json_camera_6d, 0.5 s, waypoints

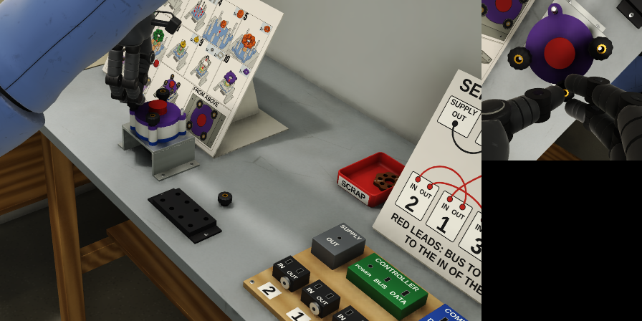R -193 -128 1406, -5 82 57, -30 53 -79, 0, tips 0 -8 174, 15 12 177, -15 15 178. Camera 832, 5 -82 -56
{"arm": {"position": [-0.193, -0.128, 1.406], "rotation": [0.952, 0.213, -0.218, -0.300, 0.529, -0.793], "gripper": 0.000, "thumb": [0.000, -0.008, 0.174], "index": [0.015, 0.012, 0.177], "middle": [-0.015, 0.015, 0.178]}}

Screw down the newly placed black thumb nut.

{"arm": {"position": [-0.192, -0.125, 1.406], "rotation": [0.279, 0.557, -0.782, -0.959, 0.117, -0.259], "gripper": 0.000, "thumb": [0.000, -0.003, 0.171], "index": [0.015, 0.005, 0.174], "middle": [-0.015, 0.006, 0.175]}}
